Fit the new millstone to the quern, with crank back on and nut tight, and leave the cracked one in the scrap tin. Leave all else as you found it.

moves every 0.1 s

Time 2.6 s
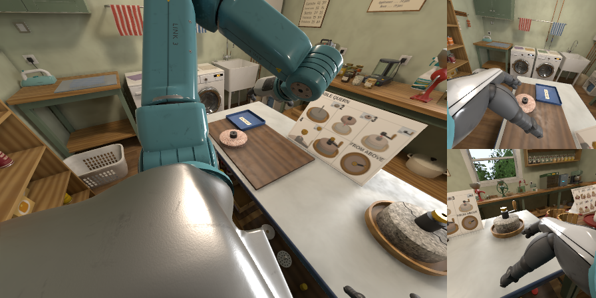C541 R581604259514564575599493487096t515488623i521606624m504606625e540612163 L538548369540568562584500446096t515512623i521394624m504394625e479488342 E575541

hold
E490497
E465489
E432479
E402469
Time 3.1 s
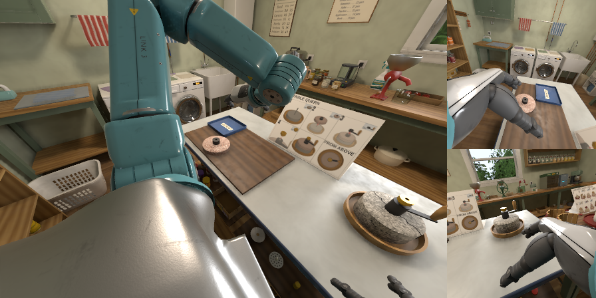C538 R575606272500564577600493505096t515488623i521606624m504606625e551613170 L513549372528568568592500461096t515512623i521394624m504394625e460489335 E565538

E385464
E385464
E404470
E437480
hold
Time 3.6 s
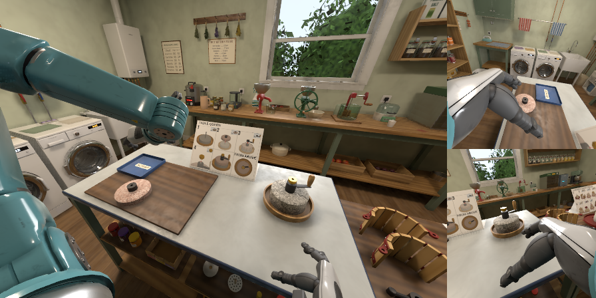C529 R544609301463564567584493554096t515488623i521606624m504606625e573617200 L441553358491568573599500512096t515512623i521394624m504394625e412493299 E535529

hold
hold
hold
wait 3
L499501500
L498504502498501499500
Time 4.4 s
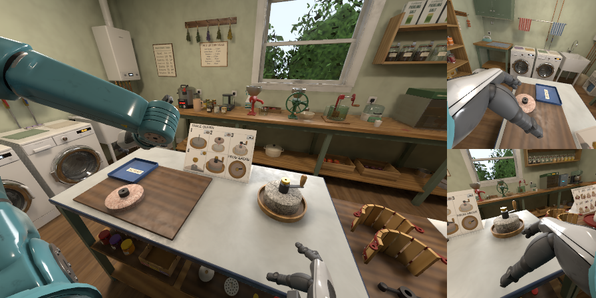C528 R542609302461564566583493556096t515488623i521606624m504606625e574617202 L437553356490568573599500514096t515512623i521394624m504394625e410493297 E534528

L495508504495503496500
L493514506493505494500
L492520507491507493500
L494525509490511491500
L499530510489515490500
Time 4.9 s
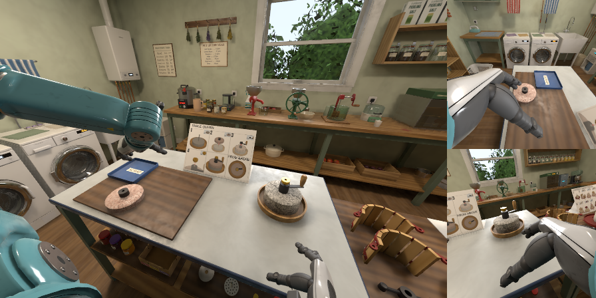C528 R542609302461564566583493556096t515488623i521606624m504606625e574617202 L435563360509578561599488501096t515512623i521394624m504394625e400502295 E534528

L506535511488519489500e472535497
L515539511489524488500e475542501
L526541511491529488500e478548504
L539540509494533489500e485549509
L551536507497537489500e493551514
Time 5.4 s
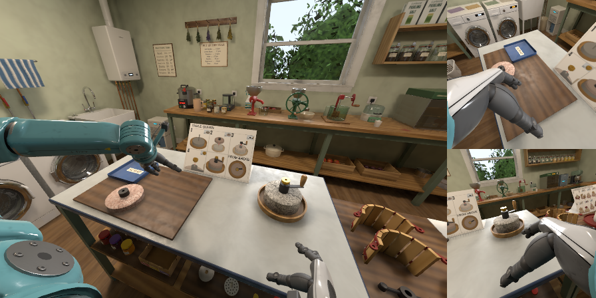C528 R542609302461564566583493556096t515488623i521606624m504606625e574617202 L450584364550581532583465457096t515512623i521394624m504394625e388524297 E534528

L562531504501540491500e501549519
L569524500505542492500e508545523
L573517495509542494500
L574510491512541495500
L571506486514540496500e523524526
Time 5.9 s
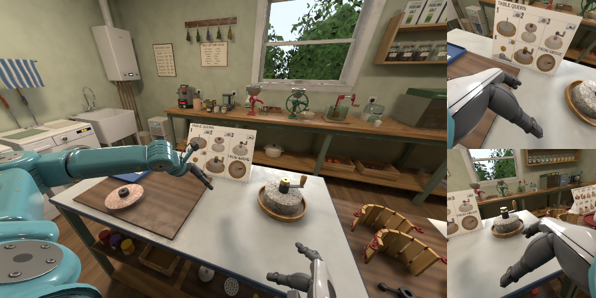C528 R542609302461564566583493556096t515488623i521606624m504606625e574617202 L488594361568573494526468409096t515512623i521394624m504394625e393547309 E534528

L566501484516537497500e524514524
L561496483518534498500e525509523
L551497482516529499500e525507520
L538497484513522499500e518505514
L527497488511516499500e514502510
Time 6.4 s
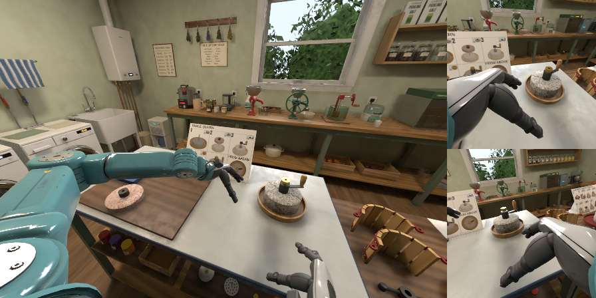C528 R542609302461564566583493556096t515488623i521606624m504606625e574617202 L514593352562576480474495404096t515512623i521394624m504394625e406553320 E534528

L517498492507511500500e510500507
L508499496504505500500
hold
hold
hold
hold
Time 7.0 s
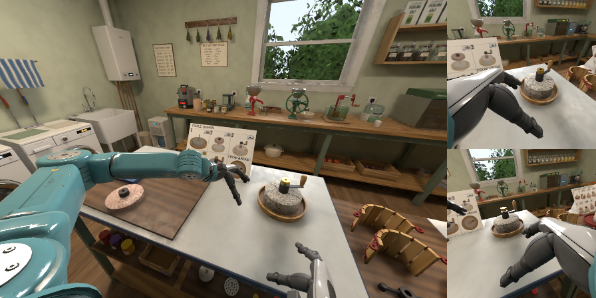C528 R542609302461564566583493556096t515488623i521606624m504606625e574617202 L517593351561577480468500405096t515512623i521394624m504394625e409553322 E534528

B501501503
B505505512
B511510526
B516515539
B520520550
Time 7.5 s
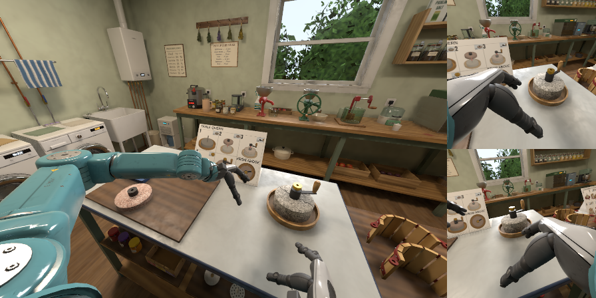C528 R542609302461564566583493556096t515488623i521606624m504606625e574617202 L517593351561577480468500405096t515512623i521394624m504394625e408553322 E534528

B523524559
B526527566
B528528571
B529529574
B528529574
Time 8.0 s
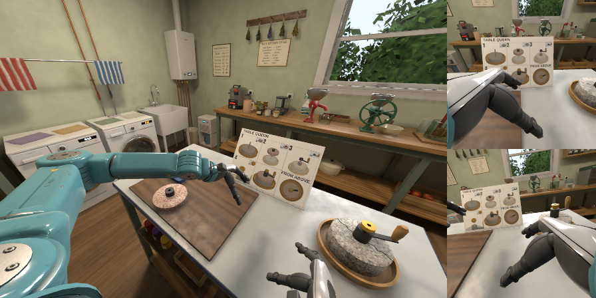C528 R542609302461564566583493556096t515488623i521606624m504606625e573617202 L517593351561577480468500405096t515512623i521394624m504394625e408553322 E534528

B527528570
B525526564
B522523557
B518519547
B514514536
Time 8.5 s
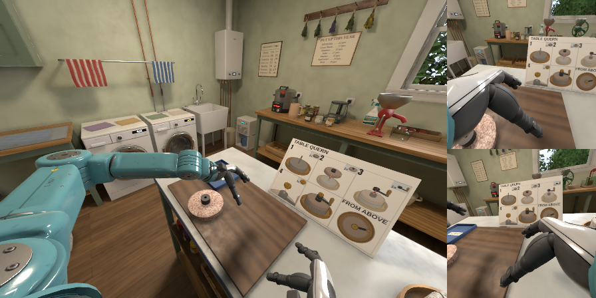C528 R542609302461565566583493556096t515488623i521606624m504606625e574617202 L517593351561577479468500405096t515512623i521394624m504394625e408553321 E534528

B509508523
B504503510
hold
hold
hold
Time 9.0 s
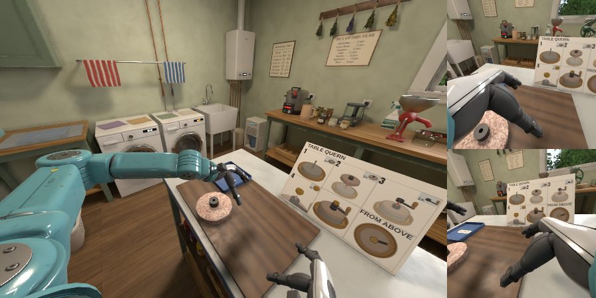C528 R542609302461564566583493556096t515488623i521606624m504606625e574617202 L517593351561577480468500405096t515512623i521394624m504394625e408553322 E534528

hold
hold
E487502
E463505
E431510
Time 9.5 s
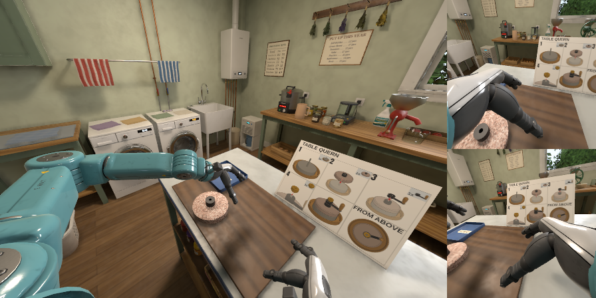C529 R538609304457564564580493560096t515488623i521606624m504606625e575617206 L511593352562577483473500404096t515512623i521394624m504394625e403553317 E531529

E400514
E374517
E356519
E349520
E352520
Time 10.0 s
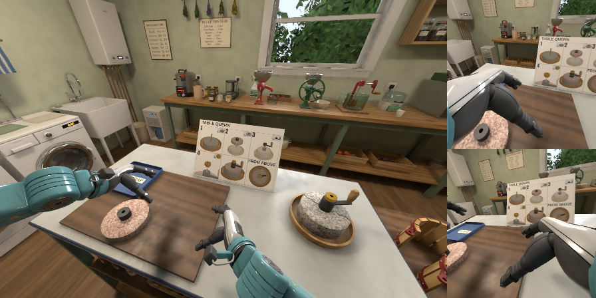C534 R482607311427564523525493597096t515488623i521606624m504606625e572615257 L431591331559577525539500408096t515512623i521394624m504394625e369551237 E493534

E365518
E388515
E419511
hold
hold
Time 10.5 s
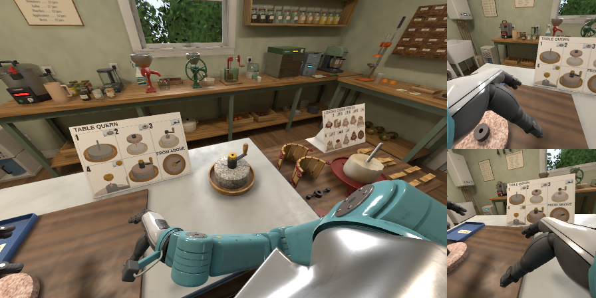C538 R440605287426564480468493595096t515488623i521606624m504606625e545613291 L386589276536577553583500444096t515512623i521394624m504394625e385549164 E460538

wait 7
Li501500500m501500500
Li502500500m502500500
Li502500500
hold
hold
hold
hold
hold
hold
Ri501500500m501500500
Ri502500500m502500500
Ri502500500
hold
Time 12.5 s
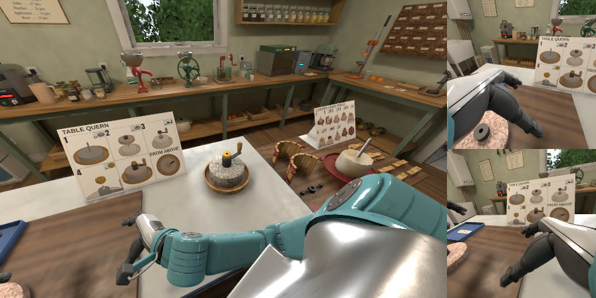C538 R439605286427564478466493594096t515488623i523605624m506606625e543613292 L385589274535577554584500446096t515512623i523394624m506394625e387549161 E458538

hold
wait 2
R503486505501500496500t500503501i500494501m500497500 L500499500t500497501i501506501m500503500
R506473510503500491500t500508501i500488501m500491500 L499498500t500492501i501512501m500509500
R508465514504500488500t500511501i501486501m500488500 L499498500t500489501i500514501m500512500
R509466517504500487500t500512500i501488500m500488500e461485520 Lt500488500i500512500m500512500
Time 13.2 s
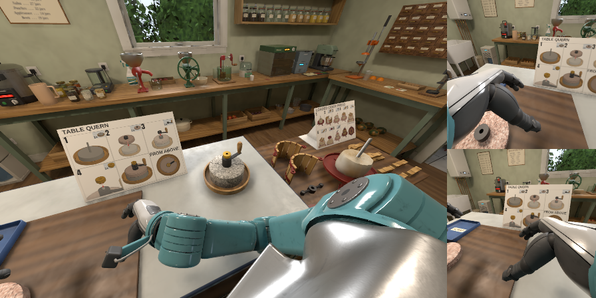C538 R442595291435574481465494594081t515498625i524592626m506596625e534611296 L385588274535577554584500446081t515502625i524408626m506404625e387549161 E458538

R507472520503499489500t500511500i500489500m500488500 Lt500489500i500510500m500512500
R505480524502499491500t500512500i500491500m500488500e479481527 Lt500489500i500504500m500511500
R505483530502500491500t500506500i500496500m500490500e486477534 Lt500494500i500503500m500505500
R506483535503500490500t500505500i500497500m500495500e490476532 Lt500499500i500501500m501500500
R509486542503500491500t500504500m501497500e498479527 Lt500492500i500505500m500503500
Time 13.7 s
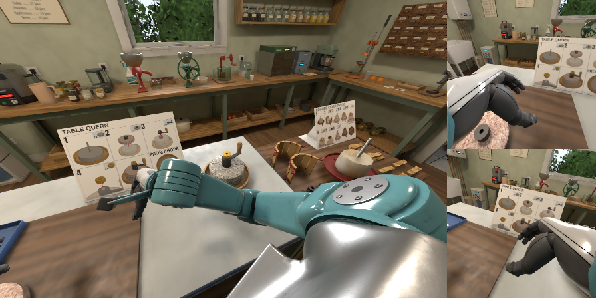C538 R445584306450585485463495593056t515510624i524581626m506581625e523600310 L385588274535577554584500446061t515491624i524416626m506415625e387549161 E458538

R513490547503500491500i500498500 Lt500498500i500501500m500502500
R519495548503500492500t500512499i499493499m500493499 Lt500493500i500503500m500504500
R525497545502500493500t500502500i500499500m500499500 Lt500502500i500499500m501500500
R533499540502500493500t500498500i500502500m500502500 Lm500499500
R539500535502500493500e540487520
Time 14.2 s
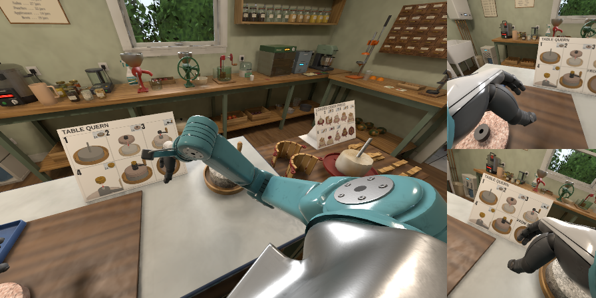C538 R459583330462592488463497593050t515515624i524579625m507580625e532594322 L385588274535577554584500446056t515488625i524417626m507417625e387549161 E458538

R543500531503500493500e553478525
R545499529503500493500t500499500e560468526
R544499529502500493500e563462522
R542500531502500492500e558463513
R540499534502500491500e547470504
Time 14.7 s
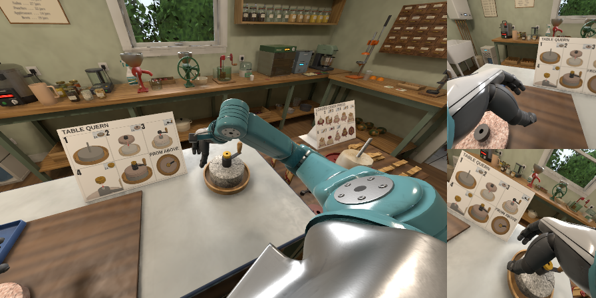C538 R482583347475597493462497592052t515513624i524580625m507581625e562578333 L385588274535577554584500446057t515489625i524417626m506417625e387549161 E458538

R538499535502500491500e537477499
R534501535502500491500
R529502535503500491500
R525502533503500491500
R522502529503500492500
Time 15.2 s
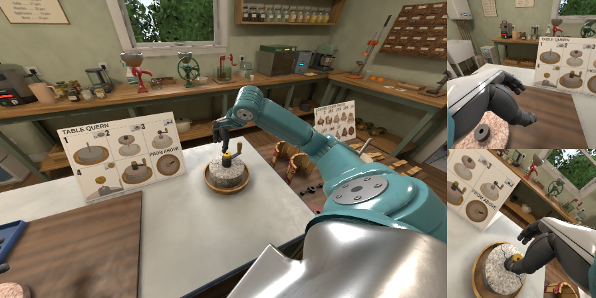C538 R498583365491600497461499592052t515513624i524580625m507581625e577568333 L385588274535577554584500446057t515489625i524417626m506417625e387549161 E458538

R518504523502500493500
R513507517502500495500
R507509510502500496500
R502509503501500497500
R499507500
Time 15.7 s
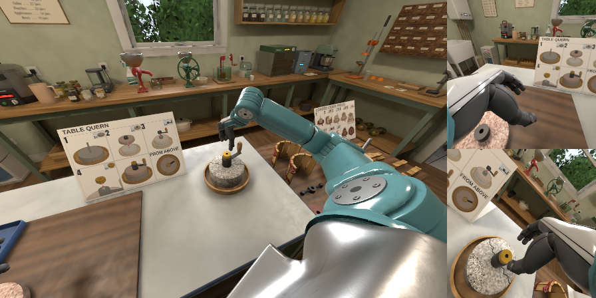C538 R503587372499600500461500592052t515513624i524580625m507581625e579566332 L385588274535577554584500446057t515489625i524417626m506416625e387549161 E458538

R499505500500500499500
R500503500
R500501500
hold
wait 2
R500504502t500502500i500499500
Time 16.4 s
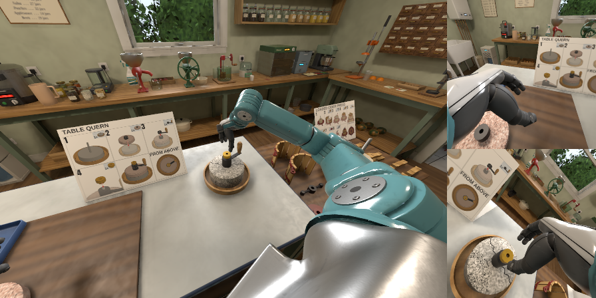C538 R503588372500600500461500592052t515513624i524580625m507581625e579567332 L385588274535577554584500446057t515489625i524417626m506417625e387549161 E458538

R501508503500502500500t500509499i500496499m500496499
R501507502500511500500t500502500i500498500m500498500
R500503500500522500500t500507500i500496500m500496500
R499500500500535500500t500498501i500500501m500499501
R499500500500543499500t500498500e462504514
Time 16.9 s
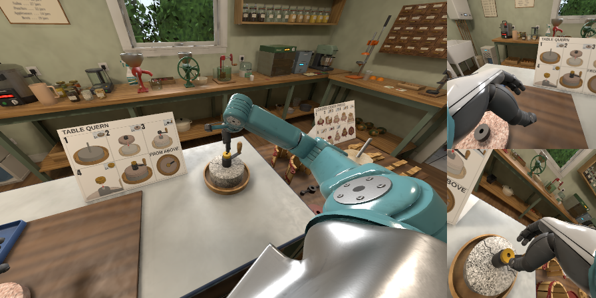C538 R503591372499600499499501600043t515519625i524577626m507577625e572571334 L385588274535577554584500446057t515489625i524417626m506416625e387549161 E458538

R498499499500539499500i500501500e474479518
R499499500501531499500e488457519
R501499500500527500500e493450517
R502500500500526500500e490453513
R501501500500529500500e484457510
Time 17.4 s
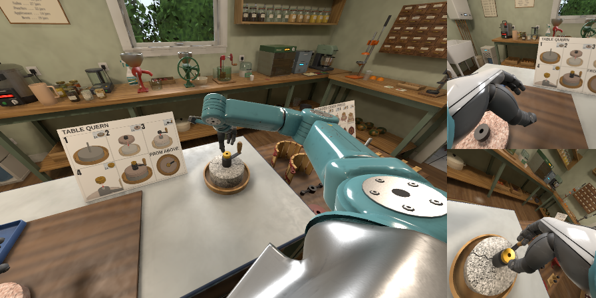C538 R503591372500600500552500585046t515516624i524577625m507577626e563552342 L385588274535577554584500446057t515489625i524417626m506416625e387549161 E458538

R500500500500532500500e478458508
R500500500499534500500e474463506
R500499501500541500500e470466503
R501499501500547500500e467472501
R501499500500551500500e465479500
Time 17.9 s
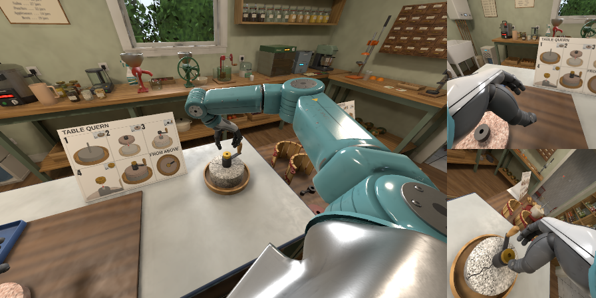C538 R503591373500600500593500536046t515516624i524577625m507577626e548534344 L385588274535577554584500446057t515489625i524417626m506416625e387549161 E458538

R500500500500550500500e471486498
R499500500500537500500
R499500500500521500500e488497499
R500502498499513499500e491494498
R499501498499512500500e486478495 Le500501500
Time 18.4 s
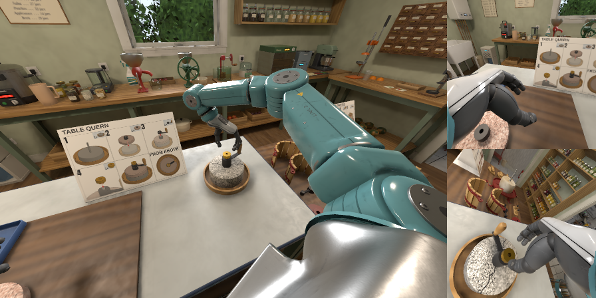C538 R503591372500600499597500475046t515516624i524577625m507577626e538529344 L385588274535577554584500446057t515489625i524417626m506416625e387549161 E458538

R500500500500512500500e482471492
R501498501501512500500e482475492
R501499501500512500500e482482492
R500499502499512500500e485491494
R499499503499509500500
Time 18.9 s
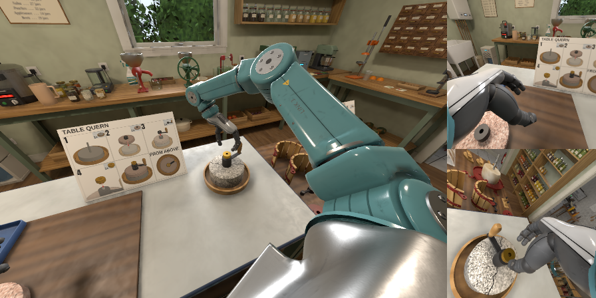C538 R503590373500600500589500454046t515516624i524577625m507577626e529518339 L385588274535577554584500446057t515489625i524417626m506416625e387549161 E458538

hold
hold
hold
hold
R501503499500496500500t500501500i500499500m500499500
R501506499500491500500e506501501
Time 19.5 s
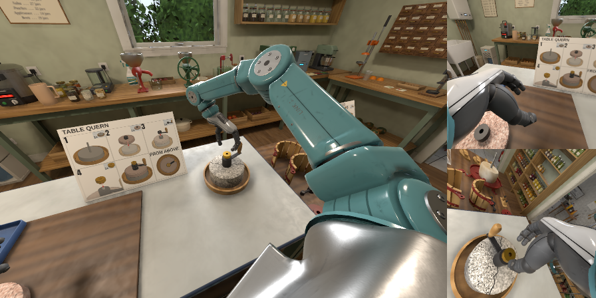C538 R503590373500600499588500453046t515516624i524577625m507577626e529519340 L385588274535577554584500446057t515489625i524417626m506416625e387549161 E458538

R500508499501488500500e510505503
R500509498501487500500e509506504
R500510498500487500500
R500509499500488500500
R500511499500490500500e504505502
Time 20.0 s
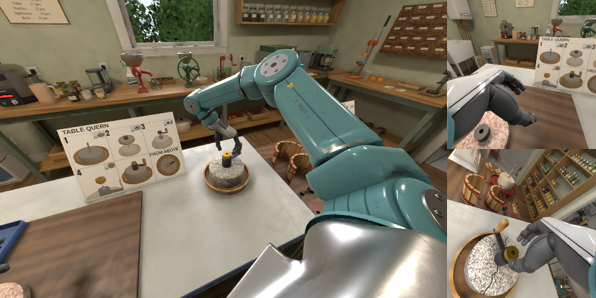C538 R503596372500600500597500476044t515517624i524577625m507576626e532521341 L385589274535577554584500446057t515489625i524417626m506416625e387549161 E458538

R500513499500492500500e505509503
R501514500500494500500e505510503
R500512500500496500500e502506501
R500507500
hold
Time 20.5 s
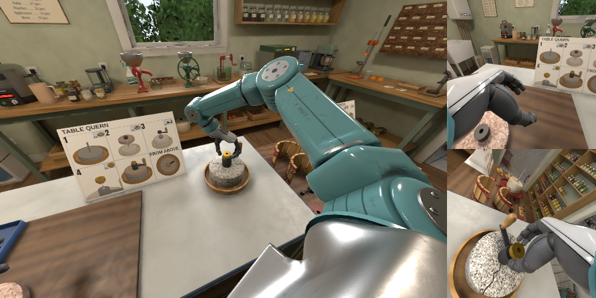C538 R503601372500600500599500486044t515517624i524577625m507576626e533524342 L385588274535577554584500446057t515489625i524417626m506416625e387549161 E458538

R500500500
hold
Rt500502500i500497500m500497500
Rt500505500i500495500m500494500
Ri500495500
Rt500504500i500495500m500494500
